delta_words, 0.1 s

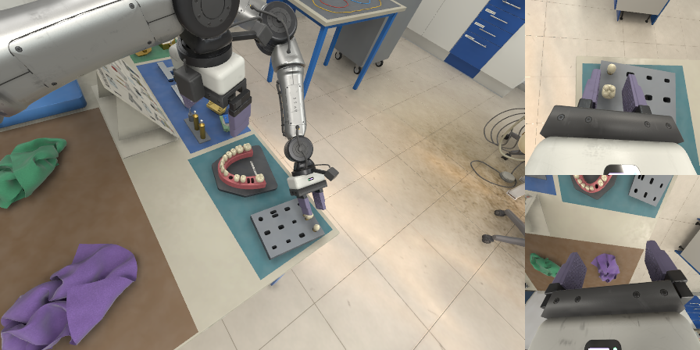R -43 276 318, 9 99 7, 80 -3 -60, 94. L 228 591 311, 35 57 -74, -90 0 -43, 36. Base. Camera 676, 11 82 57, 99 -13 0

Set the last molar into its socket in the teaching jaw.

L down 9 near 2
